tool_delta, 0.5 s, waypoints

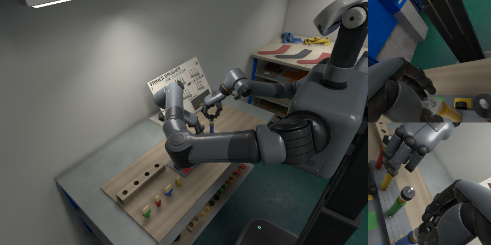R 97 700 915, 0 100 0, -100 0 3, 18, tips 17 29 123, 25 62 124, 6 65 124, -14 43 56. L -13 723 803, 1 100 0, -99 1 11, 34, tips 16 -22 124, 26 -72 125, 6 -73 125, -13 -41 66. Camera 875, -4 63 78, 100 6 0

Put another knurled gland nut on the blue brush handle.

R500500501500499456485t502512497i499494498m500495498r500500500 L500499500500500448501t500500500i500500500m500500500r500500500
